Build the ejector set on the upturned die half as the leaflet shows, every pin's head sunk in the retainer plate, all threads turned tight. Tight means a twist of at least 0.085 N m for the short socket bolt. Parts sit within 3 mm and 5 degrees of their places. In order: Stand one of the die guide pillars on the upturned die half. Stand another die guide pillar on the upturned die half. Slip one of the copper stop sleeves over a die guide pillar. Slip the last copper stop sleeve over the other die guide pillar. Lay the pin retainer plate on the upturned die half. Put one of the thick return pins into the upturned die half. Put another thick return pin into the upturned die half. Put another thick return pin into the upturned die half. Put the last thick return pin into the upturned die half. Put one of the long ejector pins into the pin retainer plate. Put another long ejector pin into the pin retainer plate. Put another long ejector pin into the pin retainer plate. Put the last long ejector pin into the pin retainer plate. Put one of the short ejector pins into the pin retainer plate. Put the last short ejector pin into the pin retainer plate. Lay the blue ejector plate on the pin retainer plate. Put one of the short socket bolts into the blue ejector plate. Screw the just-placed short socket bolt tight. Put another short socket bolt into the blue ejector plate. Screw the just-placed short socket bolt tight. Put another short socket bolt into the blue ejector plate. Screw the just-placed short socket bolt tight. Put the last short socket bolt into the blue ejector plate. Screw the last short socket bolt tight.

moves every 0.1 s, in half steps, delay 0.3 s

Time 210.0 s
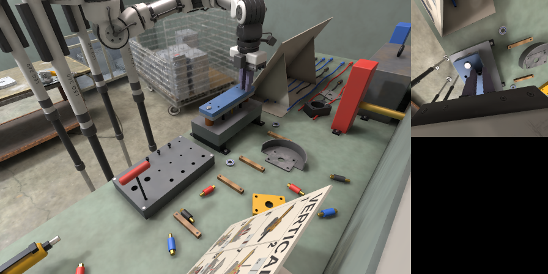C538 R528590425500600501577501436014e490527506

hold
R500500500500510500486
R500500500500524500500
R500500500500560500500
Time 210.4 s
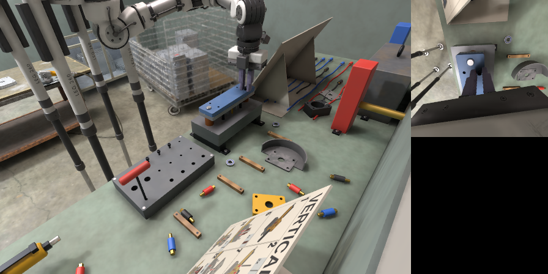C538 R528590425500600501584501446014e490527506

R500500500500592500500
R500500500500610500500
R500500500500614500500
R499500502500614500500
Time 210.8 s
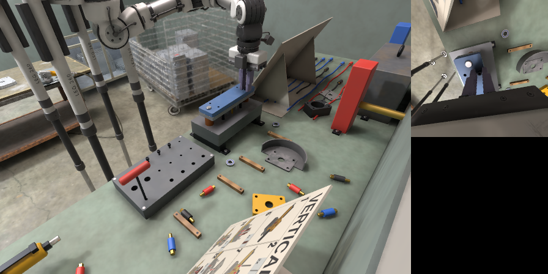C538 R528590425500600501550501413009e490528506

R499500502500614500500
R499500502500614500500
R499500502502614501500e503524503
R499500502502614501500
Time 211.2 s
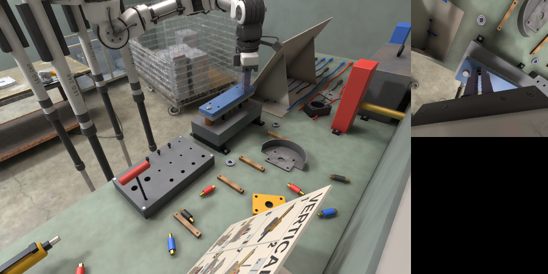C538 R528590425500600501482501402009e491532507

R499500502502614501500
R499500502500614500500
R499500502500614500500
R499500502502616501500
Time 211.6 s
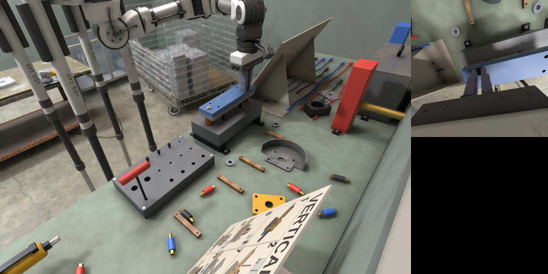C538 R528590425500600501417501444009e492536507

R499500502502616501500
R499500502502614501500
R499498502500614500500
R499498502500614500500
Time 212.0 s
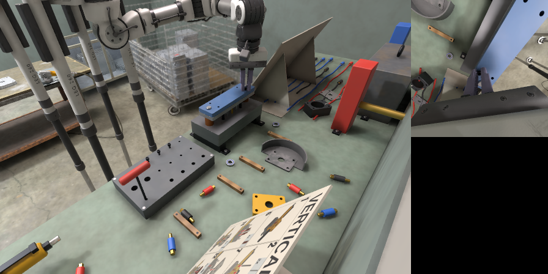C538 R528590425500600501402500522009e492538507

R500498503502614501500
R500500503502614501500
R500500503500614500500
R500500503500614500500
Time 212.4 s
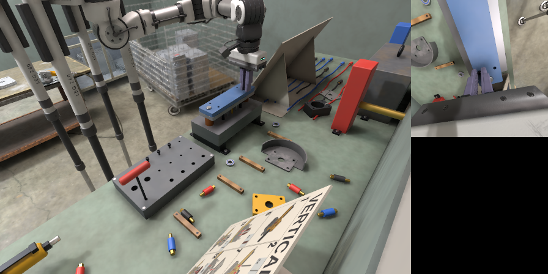C538 R528590425500600501456499590009e492540507

R500500500500614500500
R500500500500616500500
R500500500500606500510
R500500503500560500505
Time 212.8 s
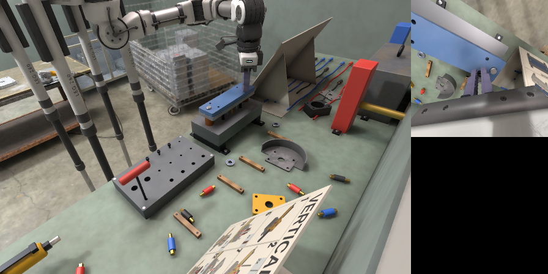C538 R528590425500600501524499597009e492542507

R500500503500504500500
R502500501500446500500e500500500
R498500499500408500500
R498500499500390500500
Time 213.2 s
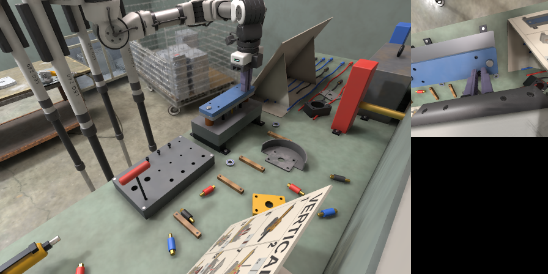C538 R528590425500600501563499577019e492542507

R500500500500386500500
R500500500500386500500e500496500
R500500500500386500500
R500500500500386500500
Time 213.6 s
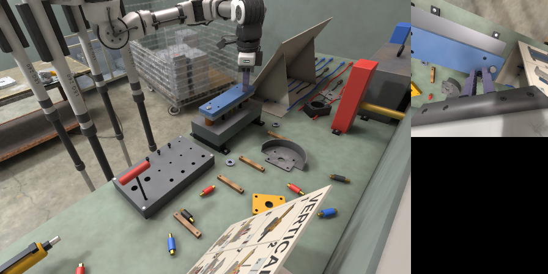C538 R528590425500600501498499600014e492541507

R500500500500384500500
R500500500500384500500
R500500500500386500500
R500500500500386500500e499496502
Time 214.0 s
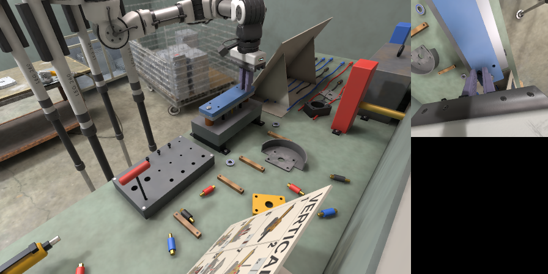C538 R528590425500600501427499568014e492540507

R500500500500386500500
R500500500500386500500
R500500500501386498500
R500500500501386498500
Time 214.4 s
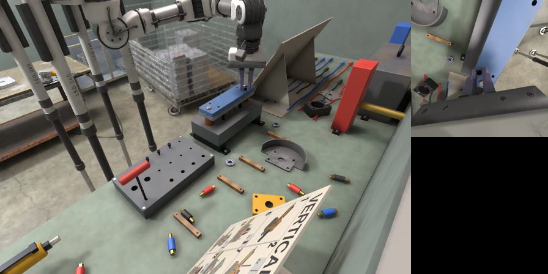C538 R528590425500600501401500485014e492538507

R500500500500386500500
R500500500498386499500
R500500500500384500500e498488499
R500500500500386500500
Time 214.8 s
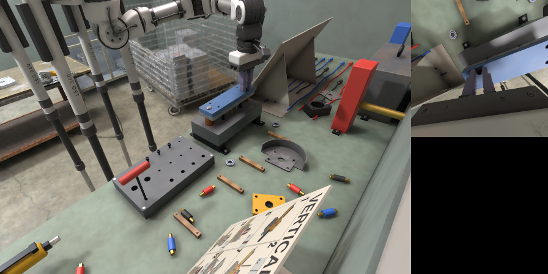C538 R528590425500600502434501425014e492534507

R501500498500386500500
R500500500500386500500
R500500500500386500500e498484496
R500500500500386500500
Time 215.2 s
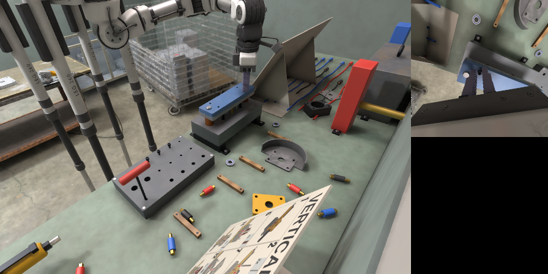C538 R528590425500600501519501402014e491531507

R500500500501394498486
hold
R498500499500496500500
R500500500499554502500
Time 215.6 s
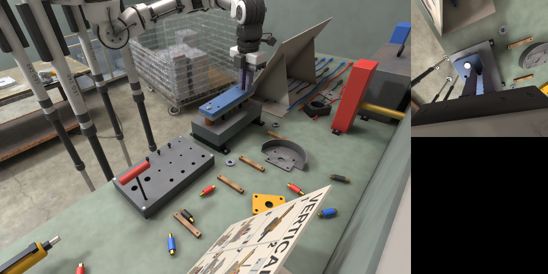C538 R528590425500600501577501436014e490527506

R500500500500592500500
R500500500500610500500
R500500500500614500500e506524500
R499500502500614500500
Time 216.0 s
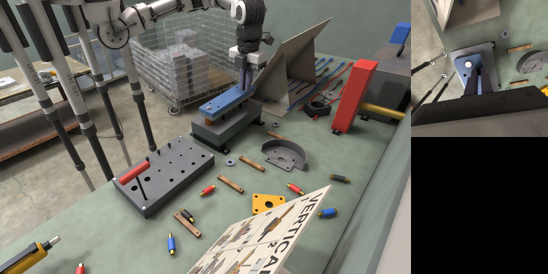C538 R528590425500600501550501413008e490529506

R499500502500614500500
R499500502502614501500
R499500502502616501500
R499500502502616501500
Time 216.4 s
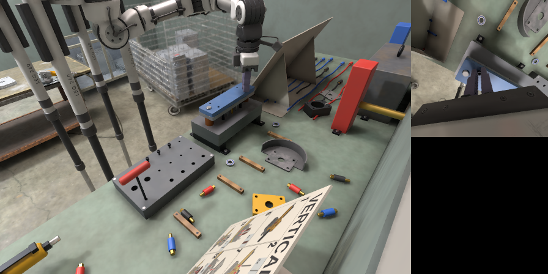C538 R528590425500600501473501404008e491533507

R499500502500614500500
R499500502500614500500
R499500502500614500500
R499500502502614501500
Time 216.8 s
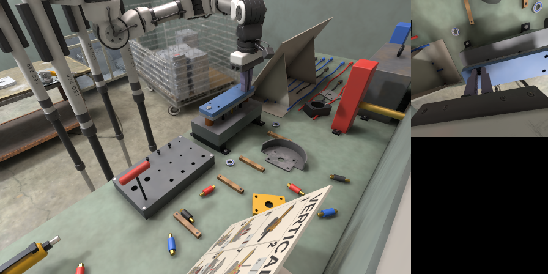C538 R528590425500600501417501444008e492536507

R499500502502614501500
R500500503500614500500
R500500503500614500500
R500500503500614500500e502520501
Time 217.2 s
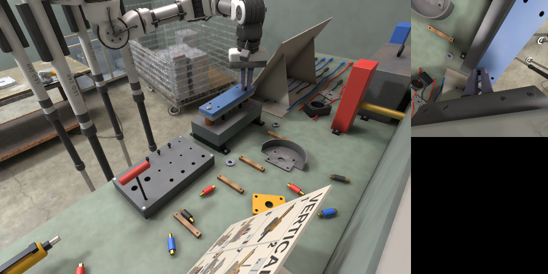C538 R528590425500600501402500521008e492538507

R500500503500616500500
R500500503500616500500
R502500501500614500500
R502500501500614500500
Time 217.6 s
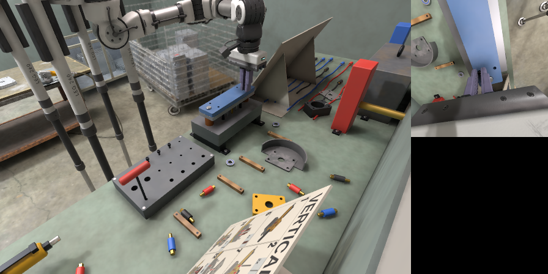C538 R528590425500600501456499590008e492541507

R502500501500614500500
R502500501500614500500
R502500501500606500500
R502500501500570500500
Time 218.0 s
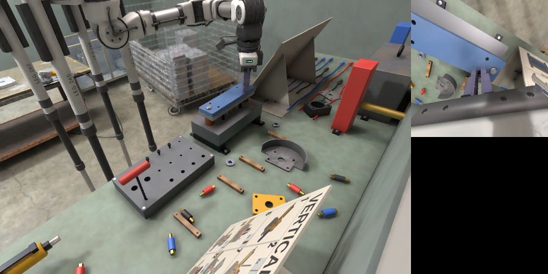C538 R528590425500600501525499597008e492542507

R502500501500530500500
hold
hold
R500500500500488500510
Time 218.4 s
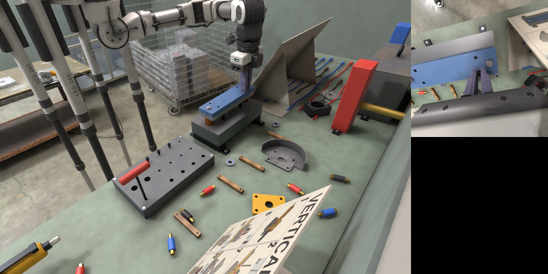C538 R528590425500600501569499572008e493543506

R500500500500474500506
R502500501500440500500
R502500501500408500500
R500500500500388500500e499494502
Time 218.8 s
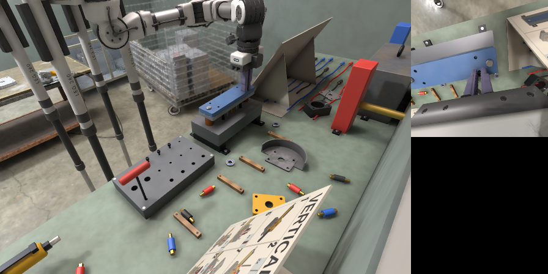C538 R528590425500600501564499577008e493543506

R498500499500386500500
R500500500500386500500
R500500500500386500500
R500500500500384500500e500496500
